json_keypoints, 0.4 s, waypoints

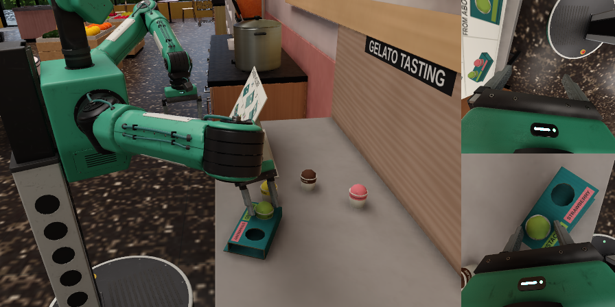R 416 -412 53, 0 -50 -86, -100 1 -1, 65. L 372 97 155, 0 0 -100, -99 17 0, 110. Base. Camera 2 -1131 631, 37 82 -44, 90 -43 -4
{"right": {"points": [415.3, -351.3, 157.0, 458.4, -412.2, 53.8, 373.1, -411.3, 52.9]}, "left": {"points": [371.7, 96.9, 275.0, 308.2, 107.9, 154.8, 435.9, 86.2, 155.2]}, "base": [0.0, 0.0, 0.000]}

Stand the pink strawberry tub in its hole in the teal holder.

{"right": {"points": [414.7, -349.2, 160.8, 458.9, -410.2, 57.6, 371.6, -409.3, 56.6]}, "left": {"points": [371.7, 97.2, 275.0, 308.0, 108.0, 154.8, 436.1, 86.2, 155.2]}}
